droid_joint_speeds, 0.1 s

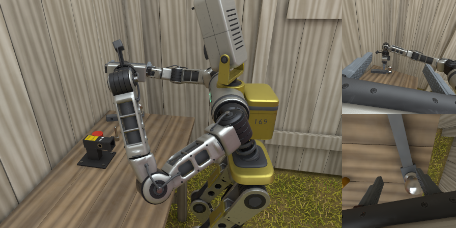R joints 72 44 -55 65 -112 104 6, 545 -370 116, 0 0 -100, 13 -99 0, 70. L joints 65 36 -11 111 -67 72 -16, 387 96 482, 13 -99 -7, -99 -12 -9, 110. Torso joints 388. Base. Camera 172 907 729, 9 -88 -47, -100 -9 -3

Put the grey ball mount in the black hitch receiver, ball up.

[0.17, -0.22, -0.07, -0.58, -0.10, -0.16, -0.48, 0.36, 0.00, 0.00, 0.00, 0.00, 0.00, 0.00, 0.01, 0.00, 0.000, 0.000, 0.000, 0.00]
